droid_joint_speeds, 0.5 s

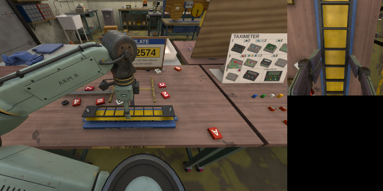R joints -86 108 55 132 -127 -102 34, 496 62 85, 0 1 -100, -100 -1 0, 58. Torso joints 548. Base. Head 0 45. Camera 237 0 420, 71 0 -71, 0 -100 0

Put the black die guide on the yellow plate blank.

[-0.01, -0.04, 0.09, 0.08, 0.08, 0.07, -0.01, 0.60, -0.001, 0.000, 0.000, 0.000, 0.00, 0.00]
